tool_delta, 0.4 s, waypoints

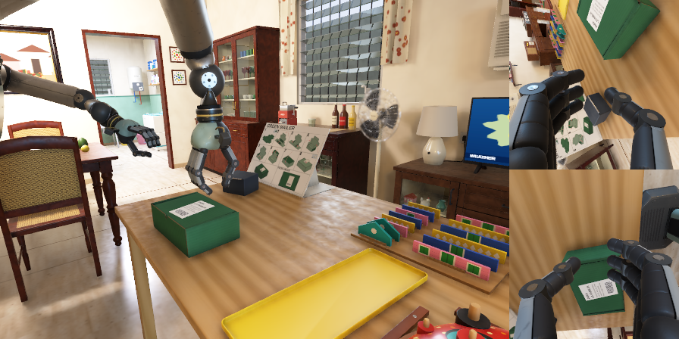R -102 201 668, 0 100 1, -85 1 -52, 34, tips 0 -27 145, 23 25 147, 0 25 146, -23 25 146. L -380 175 1034, 78 56 -27, -53 83 16, 27, tips 0 23 145, 23 -21 146, 0 -22 146, -23 -21 147. Base. Camera 411, -1 25 97, 100 4 0

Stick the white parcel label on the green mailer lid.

R550495487499501507501t500500500i500500499m500500500r500500500 L500500500500500500499t500499501i500500500m500500500r500500500 B500500500
